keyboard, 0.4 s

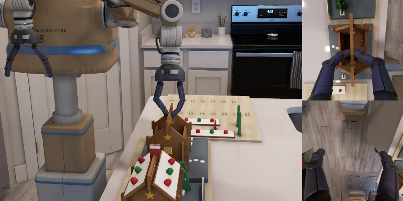R -411 314 1306, 0 100 0, 99 0 -13, 126, tips 0 -74 146, 0 74 147. L 49 417 1179, -3 95 -31, -99 0 12, 2, tips 0 9 146, 0 -10 146. Base. Camera 604, -1 30 95, 100 2 0

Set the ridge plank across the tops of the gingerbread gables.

L> f3 x2
